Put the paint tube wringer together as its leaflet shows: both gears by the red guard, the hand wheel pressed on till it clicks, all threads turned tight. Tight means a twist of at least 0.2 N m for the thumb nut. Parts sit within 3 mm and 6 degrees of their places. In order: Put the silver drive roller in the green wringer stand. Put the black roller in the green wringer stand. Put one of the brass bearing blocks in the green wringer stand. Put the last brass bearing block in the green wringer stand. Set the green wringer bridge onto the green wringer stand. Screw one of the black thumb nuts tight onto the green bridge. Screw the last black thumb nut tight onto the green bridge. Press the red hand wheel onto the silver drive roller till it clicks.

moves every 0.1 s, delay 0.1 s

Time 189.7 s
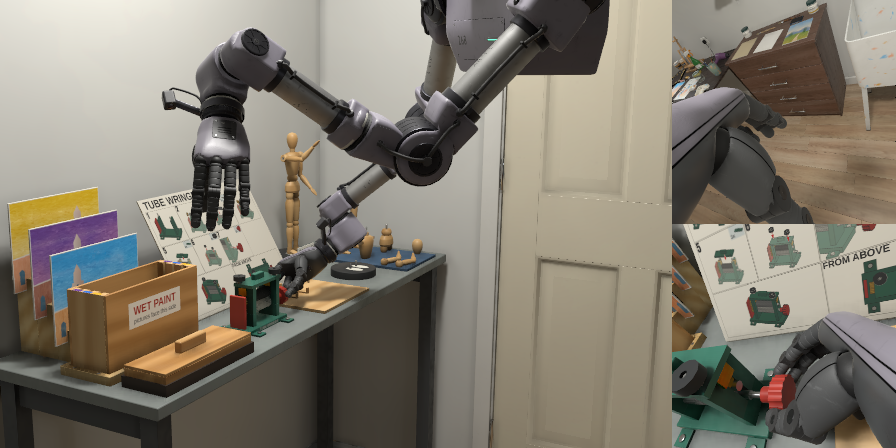C511 R469638736466558426418520554032t511523624i522569625m505571626r488543556l472540550e554542747 L453557557488599499485500599096t515512623i526395624m505394625r484394622l460398603e532539590

R492499484
R493500484497500501500
Rt503516496i500495499m500489497
Ri500495499m500494499
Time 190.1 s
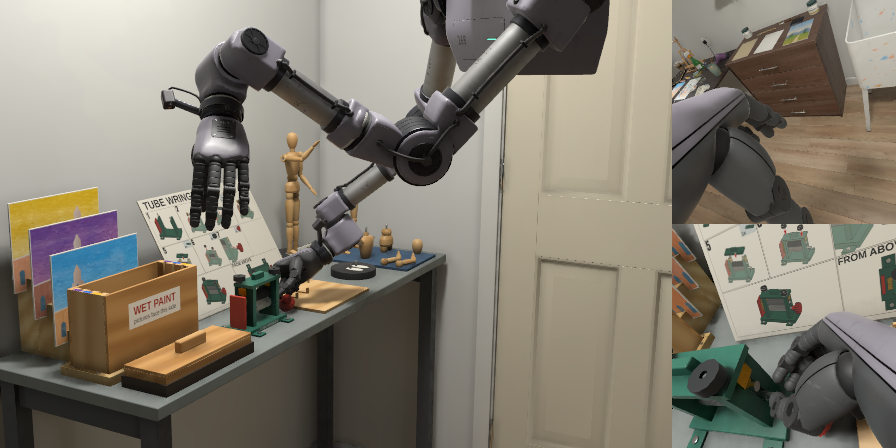C511 R466637731466556425418521553005t516540620i522561623m505560623r488543556l472540550e554544746 L452557555488599498485500599096t515512623i526395624m505394625r484394622l460398603e532539590

hold
Rt500501500i500498500m500498500l500500501
Rt500503499i500497500m500498500r500500501
Rt500504499i500496500m500497500
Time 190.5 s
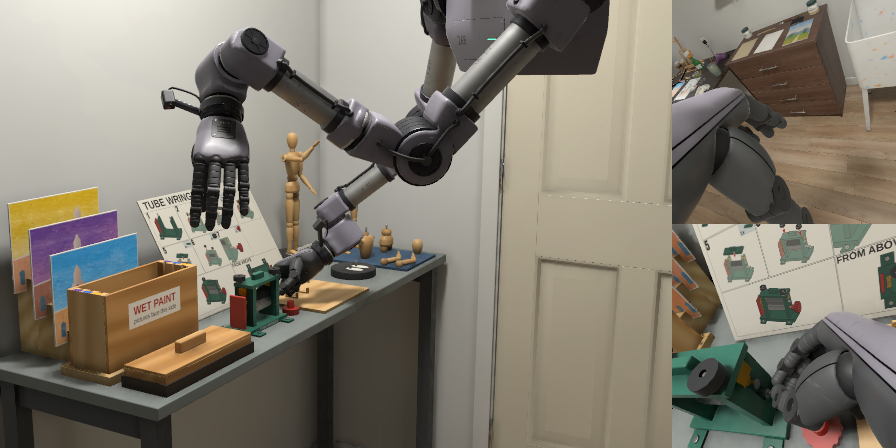C511 R467637731466556425418521553000t517544620i521557623m505554622r488543556l472540551e554543746 L453557556488599498485500599096t515512623i526395624m505394625r484394622l460398603e532539590

R499500499t500506498i500495499m500496499r500499502l500499501
Rt500508498i500495499m500496499r500499502l500499502
Rt501510497i500494498m500496499
R500500500t501510496i499494498m500496499
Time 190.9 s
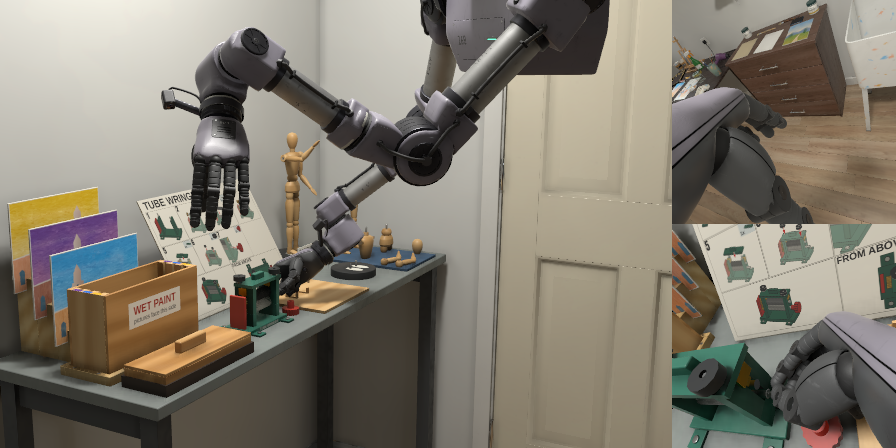C511 R467637732466556425418521553000t516545620i521555624m505551622r488542558l472539553e554543746 L453557556488599498485500599096t515512623i526395624m505394625r484394622l460398603e532539590

Rt501511495i499493497m500496498
Rt501514494i499491497m500494497
Rt501514493m500494497
Rt501514493i499491497
Rt501509496i499494498m500497499r500501498l500501498
Rt500501499i500498499m500501501
R499500501t498488504i500502502m500503504r500498508l501498507
R502498506i500500502m500501503
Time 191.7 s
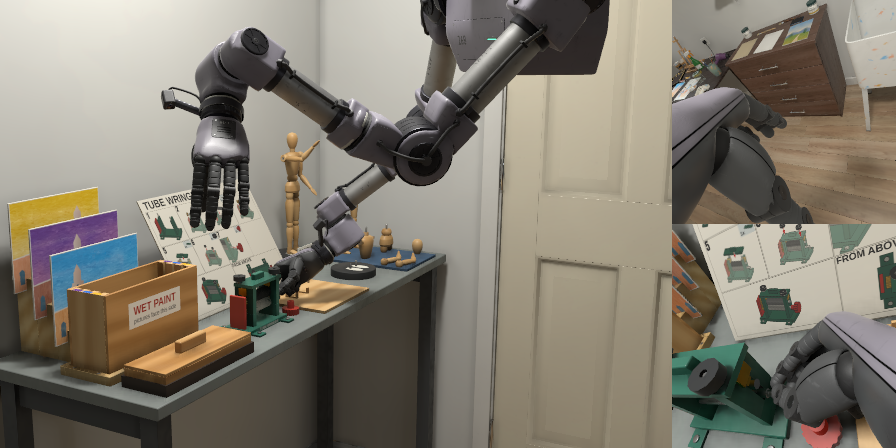C511 R467637732466556425418521553000t516545621i521555624m505549622r488543557l472540552e554543746 L453557556488599498485500599096t515512623i526395624m505394625r484394622l460398603e532539590

R507495512501498500500i500499501
R512494519507491499500t500498501i500499500
R514495522514484497500t502515495i499492497m500493497r500500499l500500499
R514496522518479496500t504529487i499486493m500487492r500500497l500500497
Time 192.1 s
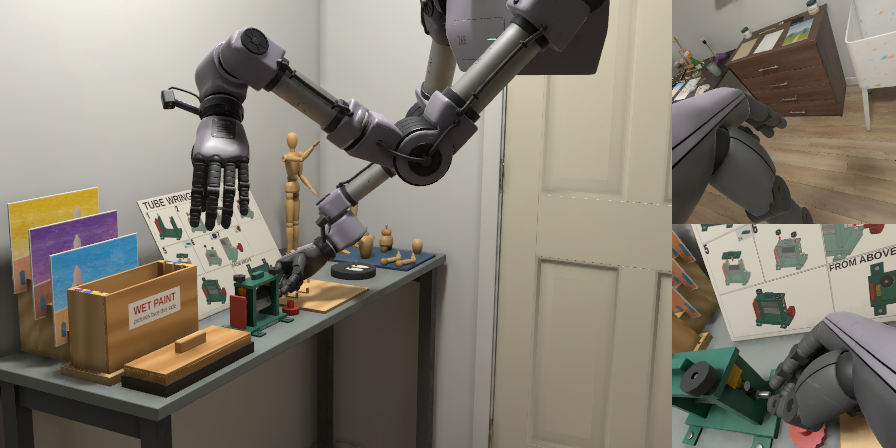C511 R470636736470559425415519550003t515535624i521555626m505550625r489540566l473537560e555541750 L453557556488599498485500599096t515512623i526395624m505394625r484394622l460398603e532539590

R513498519518478496500t505535481i499482491m500484489
R508499511511485498500t503524488i499488494m500490493r500500497l500500497
R504500505505493499500t501513493i499492496m500495497r500500497
Rt500504497i500495498m500500501r500500497l500500498
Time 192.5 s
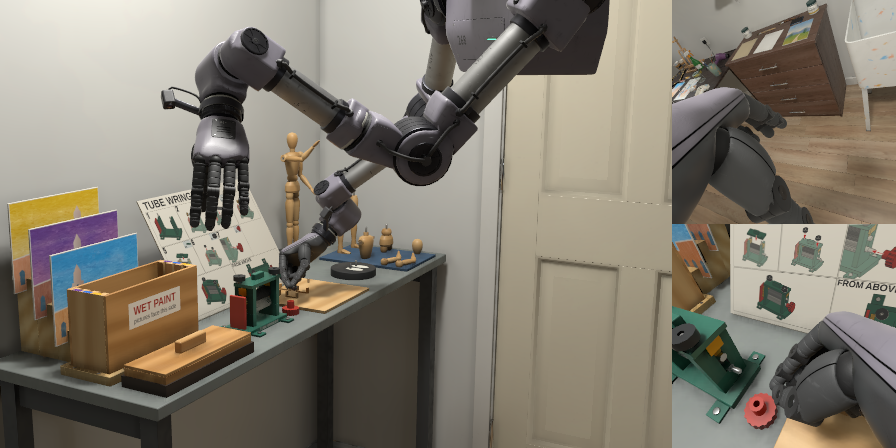C511 R476635744492576435405515529000t516546621i521553625m505544622r489540563l473538556e556536755 L452557556488599498485500599096t515512623i526395624m505394625r484394622l460398603e532539590

Rt499496501i500499500m500504502r500500497l500500498
Rt499494502i500501501m500504502r500501497l500501498
hold
Rt499496501r500501500l500501499
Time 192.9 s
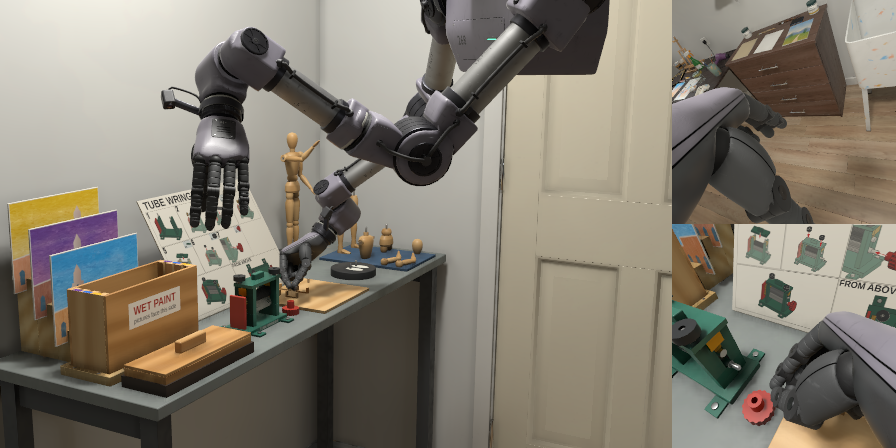C511 R476635744493577436405515527000t516542622i521554625m505547623r489540559l473538554e556536755 L453557556488599498485500599096t515512623i526395624m505394625r484394622l460398603e532539590

Ri500499500r500501501l500501500
Rt500512495i499492497m500494497r500500502l500500501
Rt499496501i500498500m500502501r500499508l500499507
R499500499t499496502
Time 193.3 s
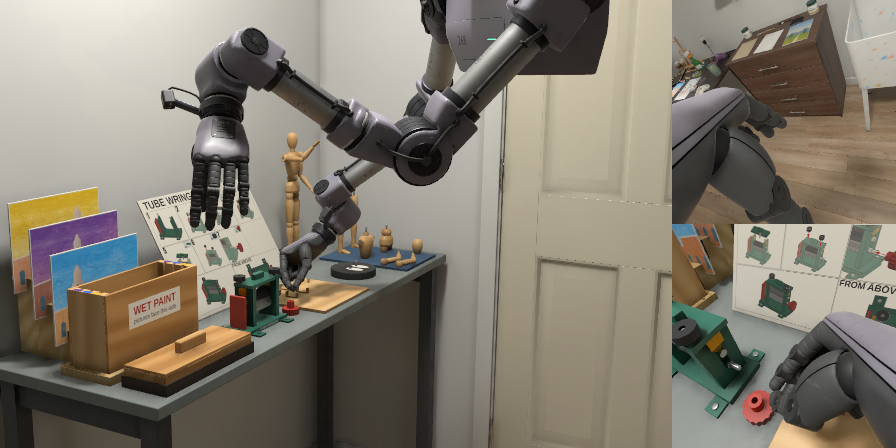C511 R476635744493577436405515527000t515541622i521552625m505548624r488541559l473539553e556536755 L453557556488599498485500599096t515512623i526395624m505394625r484394622l460398603e532539590

Ri500500501
Rt500500501l500500501
Rt500502500
Rt500501500i500502500
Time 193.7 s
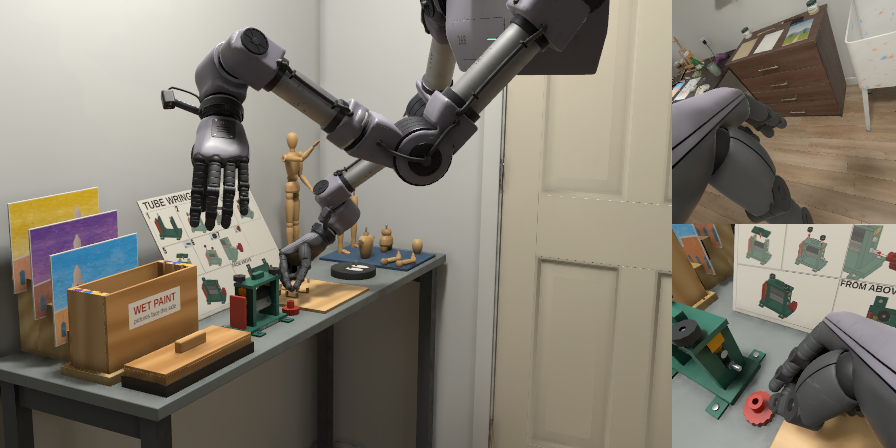C511 R476635744493577436405515527000t514537624i521552626m505551625r489540566l473538560e556536755 L453557556488599498485500599096t515512623i526395624m505394625r484394622l460398603e532539590

Rt500490503i502515503m500494493
Rt500473503i503531503m500487475
Rt501463501i504542500m500491459
Rt501463497i504537496m500499463
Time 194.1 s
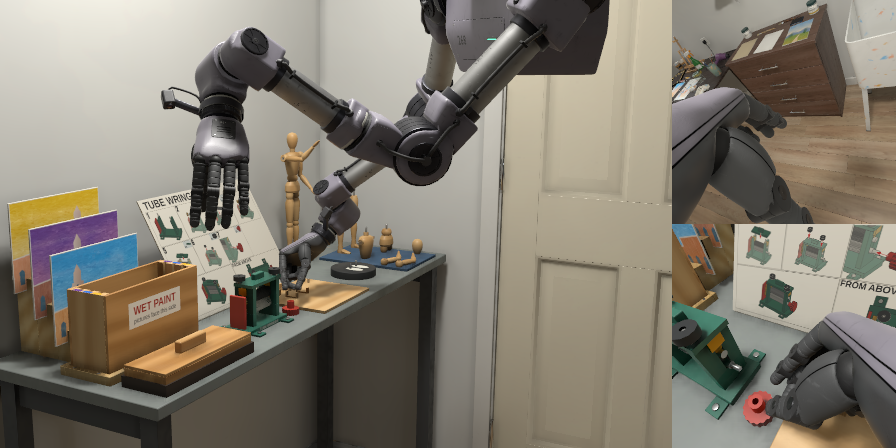C511 R476635744493577436405515527013t514527627i522568629m505542615r489540566l473538560e556536755 L453557556488599498485500599096t515512623i526395624m505394625r484394622l460398603e532539590

Rt501475496
Rt500486497
Rm500502497
Rm500502497
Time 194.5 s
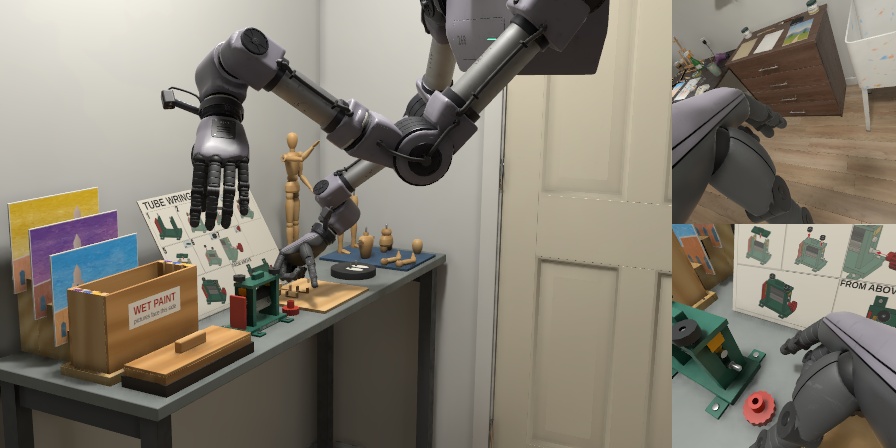C511 R476635744493577436405515527067t515490624i526603625m505541578r489540566l473538560e556536755 L453557556488599498485500599096t515512623i526395624m505394625r484394622l460398603e532539590

Rm500502497
R500503498t500503501i500496501
R500508494t500507501i499493500
R500511490t500509501i499491500
R499512490t500510500i499492499
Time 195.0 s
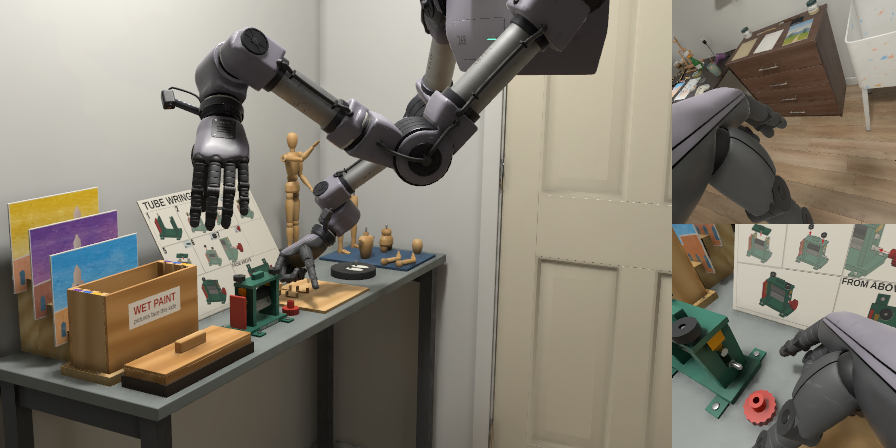C511 R476637743493577436405515527065t515491624i525598627m505544574r489540566l473538560e556538753 L453557556488599498485500599096t515512623i526395624m505394625r484394622l460398603e532539590

R499511492t500510500i499492499
R499510492t500511500i499491500
R499508492t500511500i499490500
R500508493t500511500i499490500
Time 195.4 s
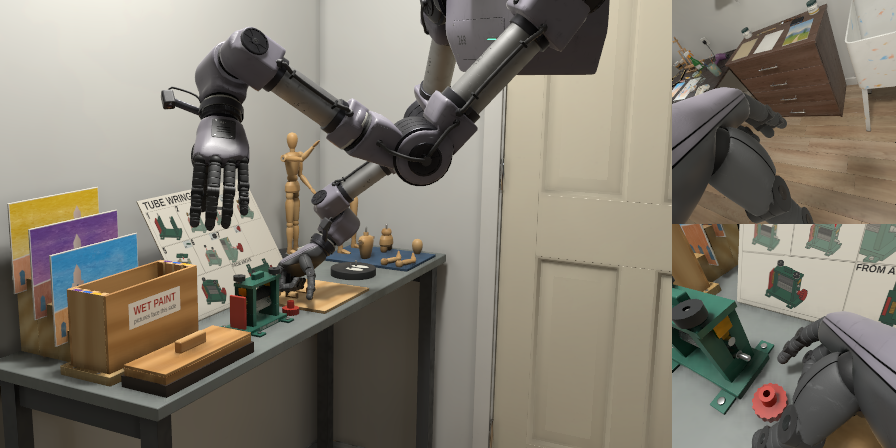C511 R475641739493577436405514527046t515504624i524587625m505544574r489540566l473538560e554541749 L453557556488599498485500599096t515512623i526395624m505394625r484394622l460398603e532539590

R499506495t500511500i499490500
Rt500510500i499490500
R500501500t500508500
Rt500507500i500495500
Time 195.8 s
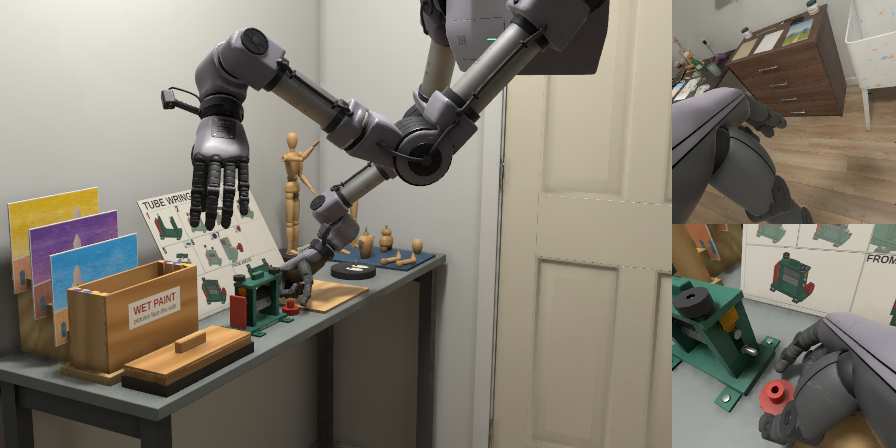C511 R475644737493577436405515527026t515518624i523574626m505544574r489540566l473538560e553543746 L453557556488599498485500599096t515512623i526395624m505394625r484394622l460398603e532539590

Rt500501500i500496500
Rt501513497i499483496m500500498r500500498l500500498
Rt500501500i500499500m500499500r500499500l500499500
Rt500502501i500500501m500500501
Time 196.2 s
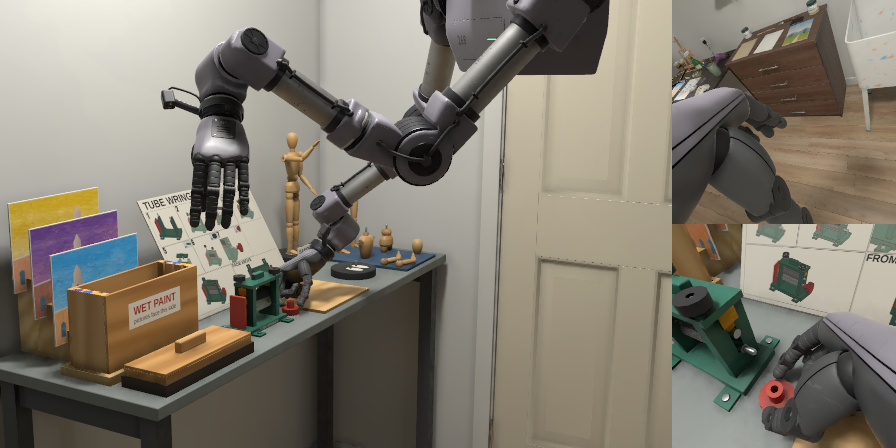C511 R475644737493577436405515527014t515525624i522564625m505544574r489540566l473538559e553543746 L453557556488599498485500599096t515512623i526395624m505394625r484394622l460398603e532539590

Rt499500501i500501502m500500501r500500501l500500501
Rt500504500
Rt500505500i500494500
Rt500505500
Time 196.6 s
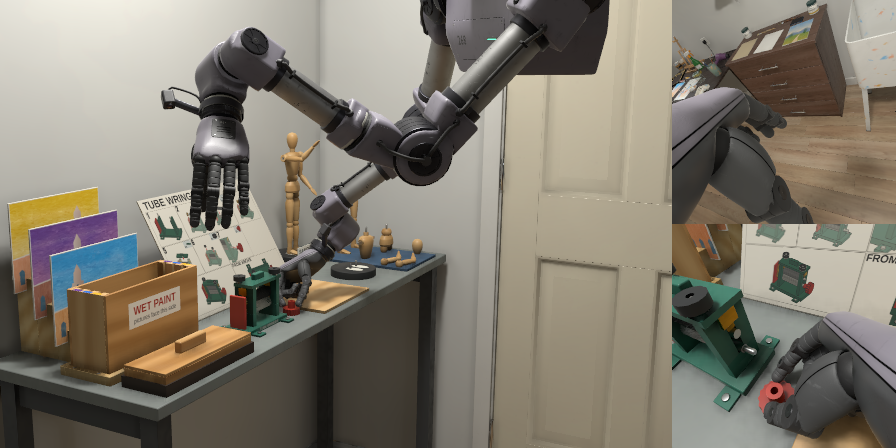C511 R475644737493577436405515527010t515528624i522562626m505544574r489540566l473537560e553543746 L453557556488599498485500599096t515512623i526395624m505394625r484394622l460398603e532539590

Rt500505499i499493498r500500499l500500499
Rt501512496i499487495m500500497r500500497l500500498
Rt502517494i499482492l500500497
R501495501m500500497r500500497
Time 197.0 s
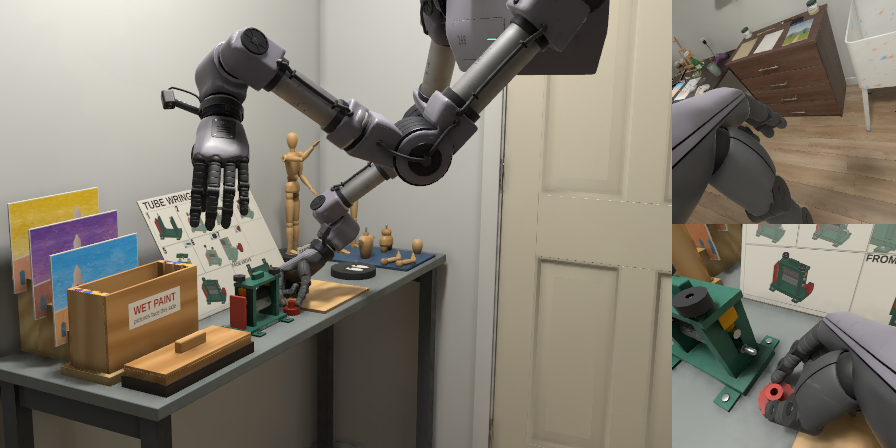C511 R475644737493577436405515527008t515530625i522561626m505544573r489540565l473537559e553543746 L453557556488599498485500599096t515512623i526395624m505394625r484394622l460398603e532539590

R503486505501500499500t502517495i498482493m500500497r500500497l500500498
R505481507503498496500i499485494m500500497r500500497l500500498
R505481506507496493500m500500497r500500497l500500498
R503482503510495491500
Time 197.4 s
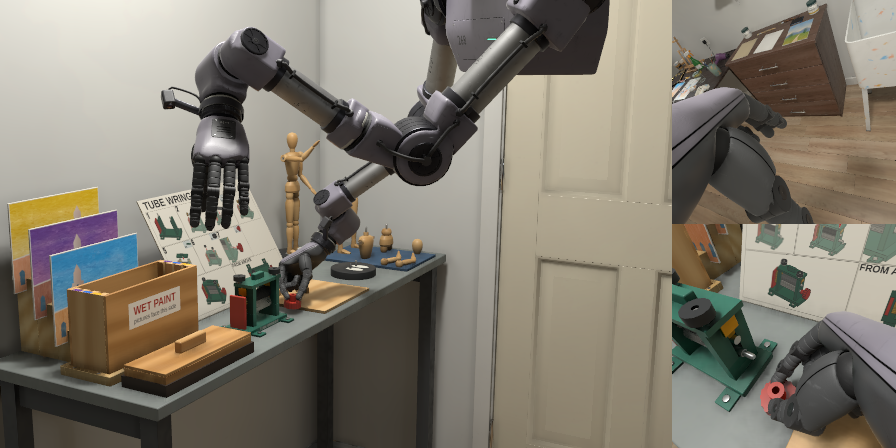C511 R477639739496578438405516527002t513533624i521557625m505544569r489540561l473538556e557540750 L453557556488599498485500599096t515512623i526395624m505394625r484394622l460398603e532539590

R503482503511494490500t505515495m500500497r500501497l500501498
R503483505512494489500
R506485507518494489500m500500497r500501498l500501498
R508488506525494490500
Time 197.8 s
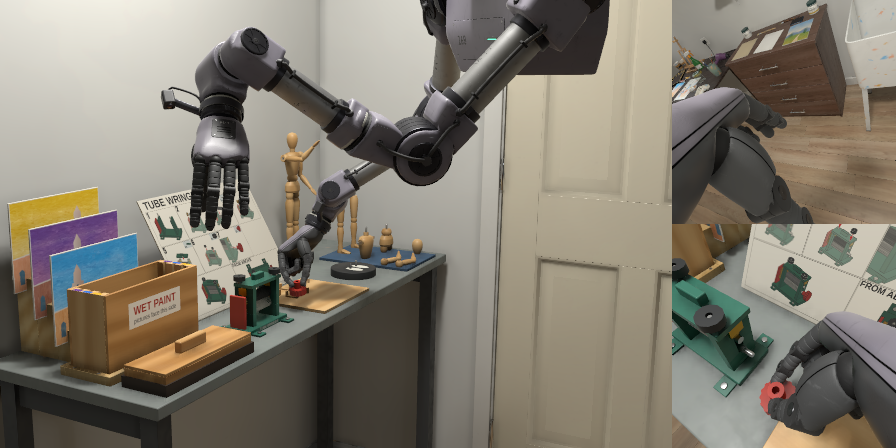C511 R479632741513586451406526522002t514533624i521557625m505544566r488541558l473538553e562537754 L453557556488599498485500599096t515512623i526395624m505394625r484394622l460398603e532539590

R511492506530495494500m500501498r500501499l500501498
R511498507534496499500
R513504507536496503500
R515508506539496505500
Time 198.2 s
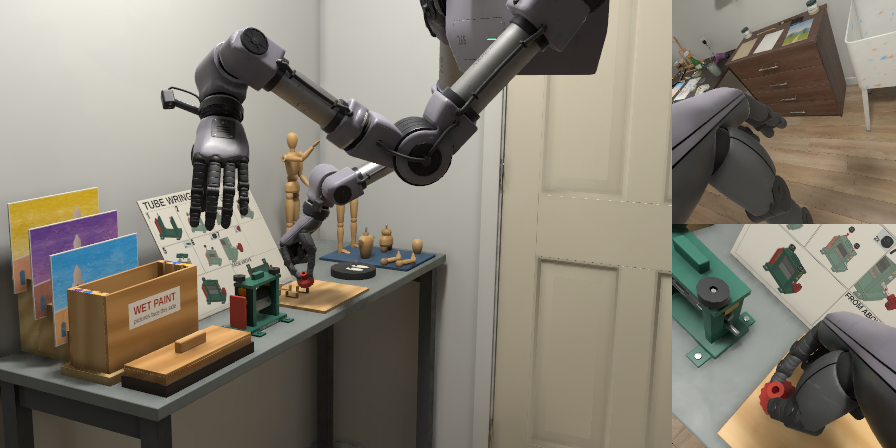C511 R483629746523597489407525526003t514533624i521557625m505545563r488542556l472539551e569540749 L452557556488599498485500599096t515512623i526395624m505394625r484394622l460398603e532539590

R515510506541496506500
R516511506541496506500
R515512507542496506500
R515514507541496505500
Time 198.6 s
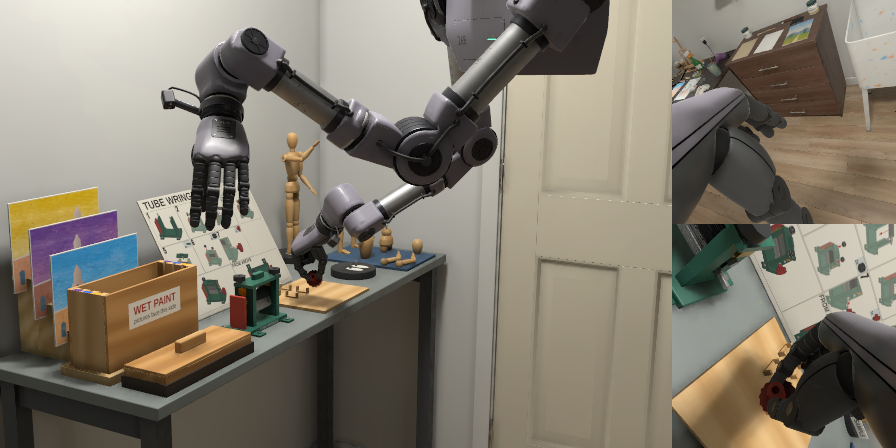C511 R488631751515588544404501530003t514533624i521557625m505545563r488542556l472539551e577550730 L453557556488599498485500599096t515512623i526395624m505394625r484394622l460398603e532539590

R514517506537496505500
R509521502523497503500
R503520501509498501500
R500513501
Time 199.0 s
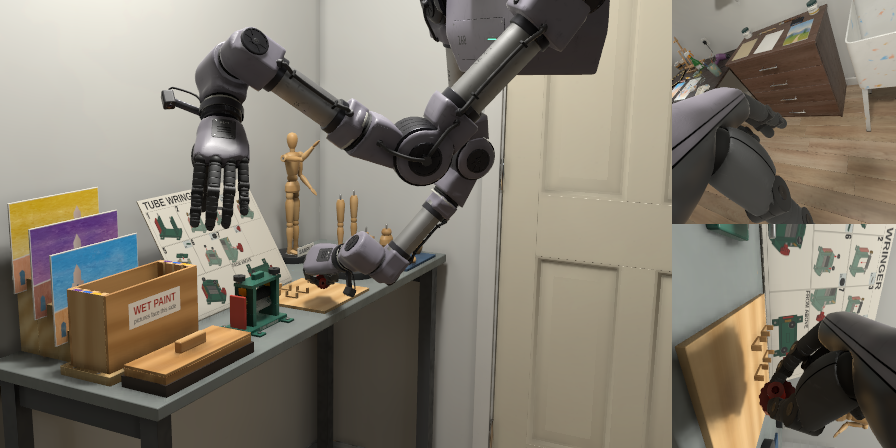C511 R494637755507558581404482521003t514533624i521557625m505545563r488542556l472539551e571556717 L453557556488599498485500599096t515512623i526395624m505394625r484394622l460398603e532539590

R501505501500500500500
R501501500500500500500
hold
hold
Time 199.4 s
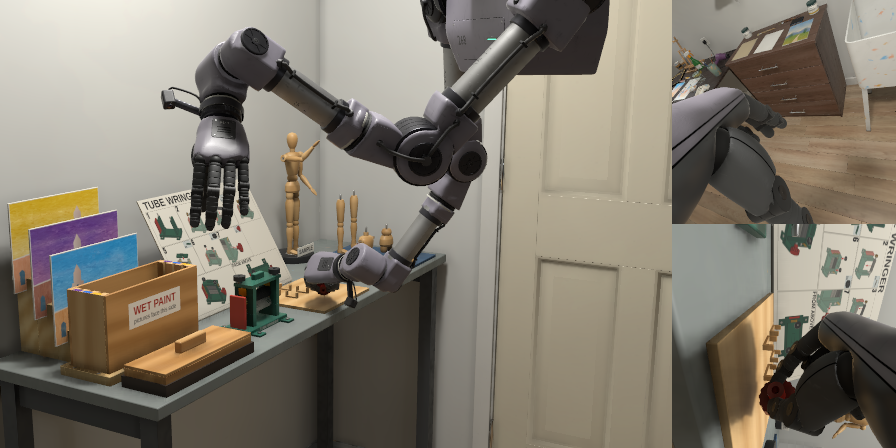C511 R494640755506556583404481520003t514533624i521557625m505545563r488542556l472539551e568557716 L453557556488599498485500599096t515512623i526395624m505394625r484394622l460398603e532539590

R500503500
R500506500
R500507499
R499505497
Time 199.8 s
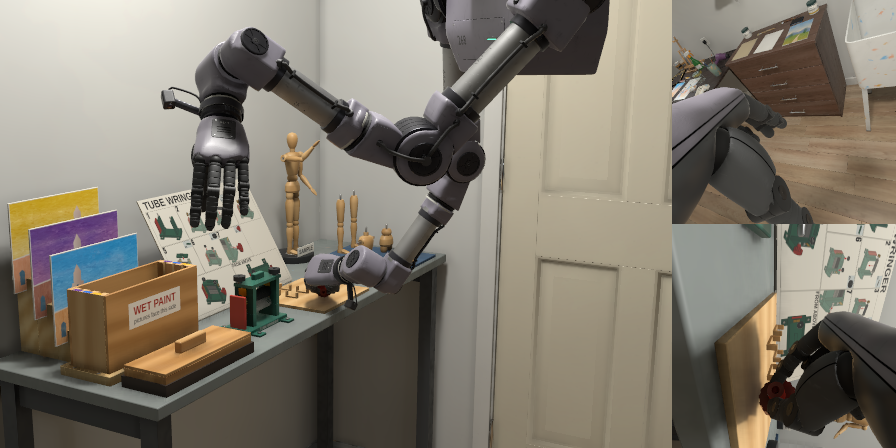C511 R494642755506556583404481520003t514533624i521557625m505545563r488542556l472539551e567557716 L453557556488599498485500599096t515512623i526395624m505394625r484394622l460398603e532539590

R500504496
R500504496
hold
hold
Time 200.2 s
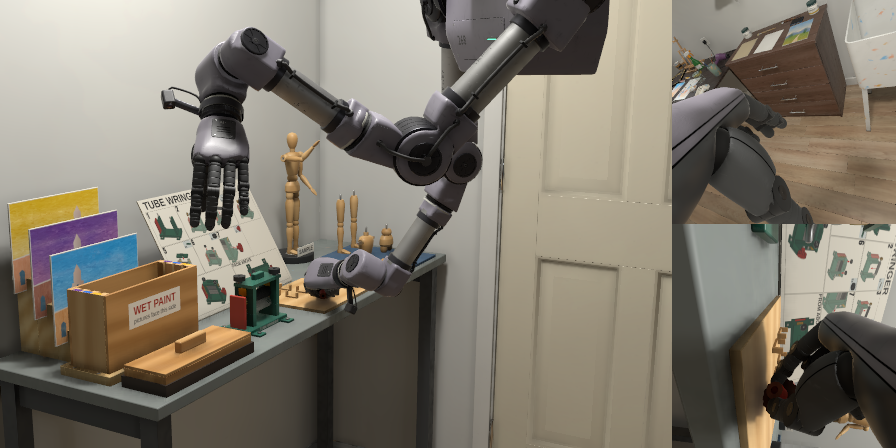C511 R493643754506556583404481520003t514533624i521557625m505545563r488542556l472539551e565557714 L453557556488599498485500599096t515512623i526395624m505394625r484394622l460398603e532539590

hold
Rt503512497i499489496r500501500l500501500
Rt501504499i500496499r500501500
Rt500499500i500501500r500499500l500499500
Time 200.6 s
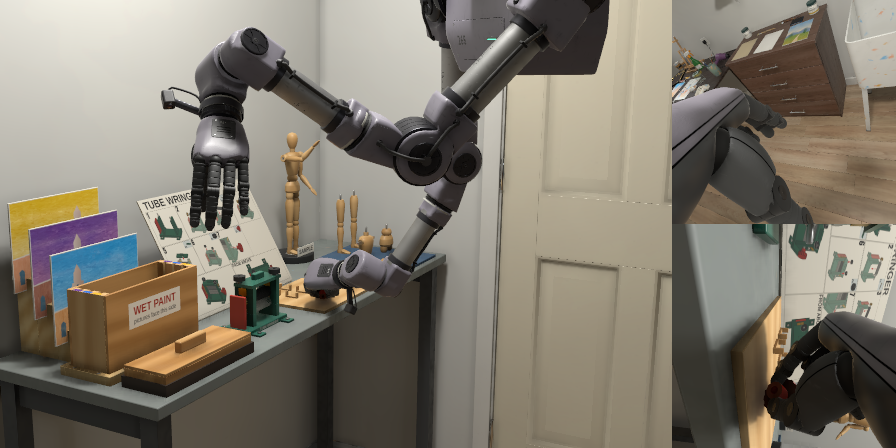C511 R493643754506556583404481520003t514533624i521557625m505545563r488543556l472540551e565557714 L453557556488599498485500599096t515512623i526395624m505394625r484394622l460398603e532539590

Rr500499500l500499500
Rt500499500
Ri500501500
Rt500497500i500503500
